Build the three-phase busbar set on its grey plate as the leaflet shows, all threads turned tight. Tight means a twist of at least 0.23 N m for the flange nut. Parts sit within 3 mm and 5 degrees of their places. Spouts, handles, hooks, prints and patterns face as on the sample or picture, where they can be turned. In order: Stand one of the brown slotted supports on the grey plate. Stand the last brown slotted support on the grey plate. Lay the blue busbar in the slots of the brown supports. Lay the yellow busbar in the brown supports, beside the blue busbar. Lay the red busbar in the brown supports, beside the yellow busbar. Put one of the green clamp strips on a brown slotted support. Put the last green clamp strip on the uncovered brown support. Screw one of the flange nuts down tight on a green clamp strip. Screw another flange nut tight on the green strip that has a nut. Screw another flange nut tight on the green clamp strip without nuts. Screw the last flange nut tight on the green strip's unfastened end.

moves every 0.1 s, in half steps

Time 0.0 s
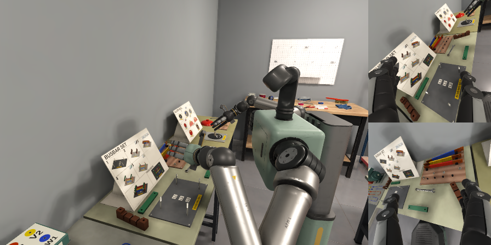C517 R550616601418553481507542590126t500425645i523574647m500574647r477574647e670584566 L502598453469536588590542513126t500576645i523426647m500426647r477426647e541618335

R501498498 L501498498
R501496498 L501496498
R503488499e500490500 L503490499e500490500
R503478499e501478498 L504478498e503480499
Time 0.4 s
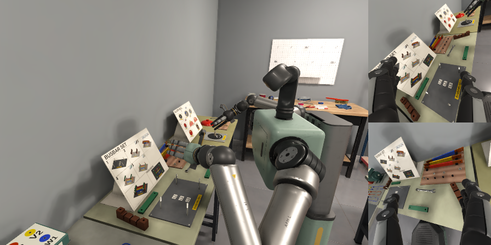C517 R550614601418554481507542590126t500425645i523574647m500574647r477574647e670583566 L502596453470537588590542513126t500576645i523426647m500426647r477426647e541617335

R504468498e500468500 L504468498e503470499
R502460497e500462500 L504460498e500462500
R501452498e500458500 L501452498e497456501
R501442498e500452500 L501444498e493448500
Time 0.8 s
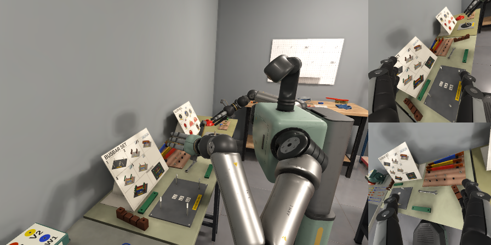C517 R550605601418553481507542590126t500425645i523574647m500574647r477574647e670575566 L502587453470536588590542513126t500576645i523426647m500426647r477426647e541609335

R501450498e500454500 L501452498e496454500
R502458497e500460500 L501458498e500460500
R504458498e500460500 L503458499e502460501
R503452499e500454500 L504454498e500454500
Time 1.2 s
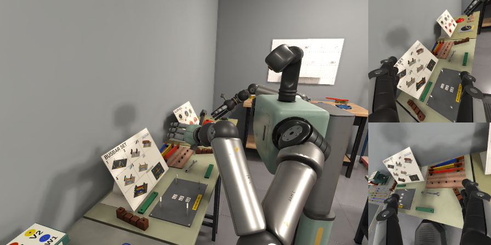C517 R550595601418554481507542590126t500425645i523574647m500574647r477574647e670565566 L502577453470537588590542513126t500576645i523426647m500426647r477426647e540599335

R503456499e500456500 L504458498e501458498
R501462498e500462500 L501460498e503462499
R501456498e500460500 L501456498e500458500
R501456498e500458500 L501456498e500458500
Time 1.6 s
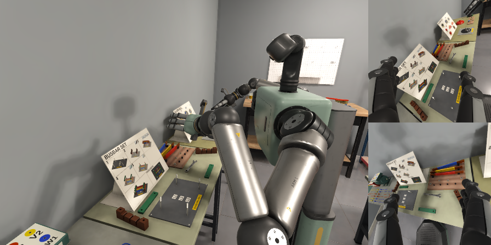C517 R550585601418553481507542590126t500425645i523574647m500574647r477574647e669556566 L502568453470537588590542513126t500576645i523426647m500426647r477426647e540589335

R504456498e501458498 L504458498e500458500
R504458498e501460498 L504460498e503460499
R504458498e500458500 L502458497e503460499
R501456498e500456500 L501454498e500458500
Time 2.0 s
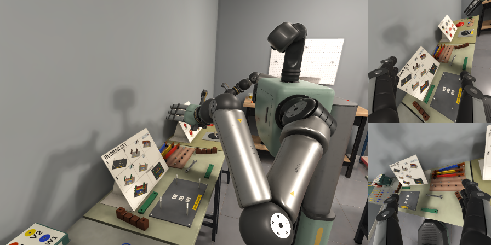C517 R550577601418554481507542590126t500425645i523574647m500574647r477574647e670547566 L502559453470537588590542513126t500576645i523426647m500426647r477426647e540580335

R501456498e500456500 L503456499e500456500
R501454498e500456500 L503456499e500456500
R504454498e500456500 L504454498e500456500
R504454498e500456500 L502454497e500458500
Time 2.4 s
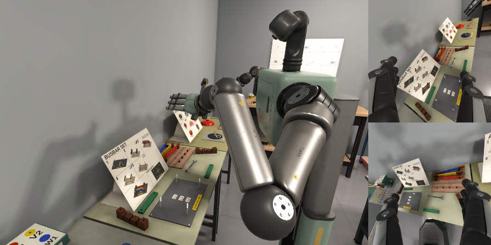C517 R550567601418554481507542590126t500425645i523574647m500574647r477574647e670537566 L502549453470537588590542513126t500576645i523426647m500426647r477426647e540571335

R503456499e500458500 L502458497e500458500
R501458498e500460500 L503460499e500460500
R501464498e500462500 L503464499e505464499
R502474497e501468498 L501474498e510472499
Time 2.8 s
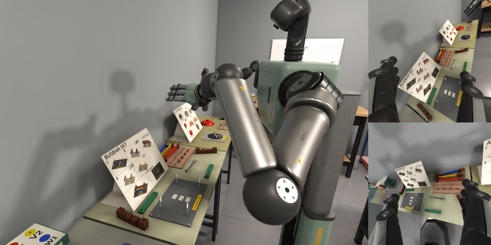C517 R550559601418554481507542590126t500425645i523574647m500574647r477574647e670528566 L502541453470537588590542513126t500576645i523426647m500426647r477426647e540562335

R504486498e501482498 L502486497e505484499
L504494498
hold
hold
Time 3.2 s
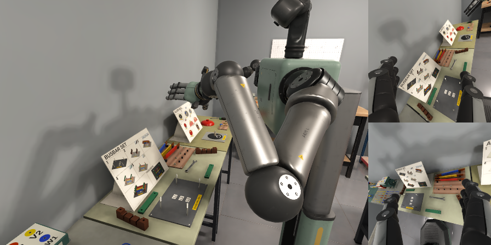C517 R550558601418554481507542590126t500425645i523574647m500574647r477574647e670526566 L502540453470537588590542513126t500576645i523426647m500426647r477426647e541560335

hold
B498499497
B489494486
B475486468
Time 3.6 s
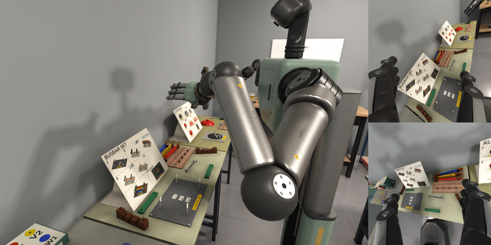C517 R555558603418554484510542590126t500425645i523574647m500574647r477574647e673526566 L504541456472536589590542511126t500576645i523426647m500426647r477426647e541560337

B462480452
B454477443
B453476442
B459479450
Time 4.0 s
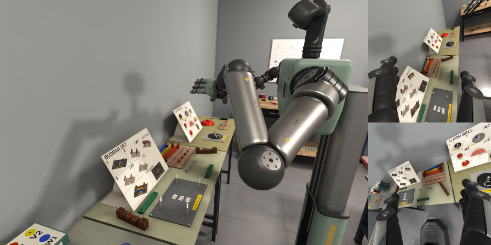C517 R605558619415553497524543587126t500425645i523574647m500574647r477574647e709526561 L530539484487537592590543496126t500576645i523426647m500426647r477426647e542560357

B470484462
B484492479
hold
hold
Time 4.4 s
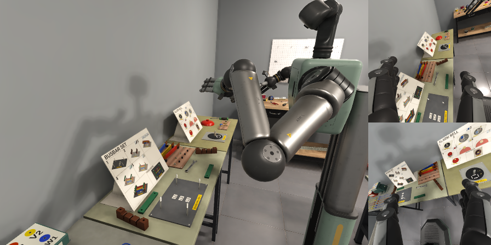C517 R618558620415553502529542586126t500425645i523574647m500574647r477574647e725526558 L536540489492537593590542491126t500576645i523426647m500426647r477426647e545560365

hold
hold
hold
hold
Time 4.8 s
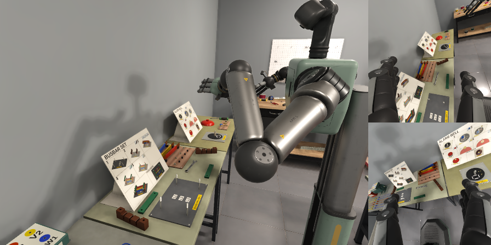C517 R617558621416553502529542586126t500425645i523574647m500574647r477574647e725526558 L535540490492537593590542491126t500576645i523426647m500426647r477426647e543560366

hold
hold
hold
hold
